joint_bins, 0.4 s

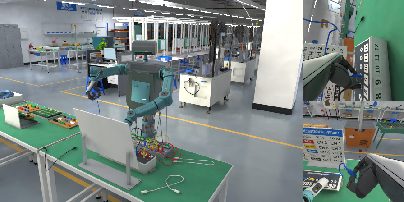R joints 90 12 -68 63 67 -74 80, 628 6 359, -10 58 -80, 91 -26 -31, 0, tips 18 36 106, 19 56 107, 6 45 63. L joints 66 30 -88 67 16 -38 30, 658 227 87, 39 42 -82, -81 58 -9, 1, tips 12 -37 123, 16 -60 126, 7 -45 63. Torso joints 381. Base. Camera 1742 1244 832, -79 -55 -28, -57 82 1

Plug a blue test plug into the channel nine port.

128 128 128 129 128 128 128 0 128 128 128 128 128 128 128 128 128 128 128 128 128 128 128 128 32 129 136 129 127 121 128 128 129 131 128 128 128 128
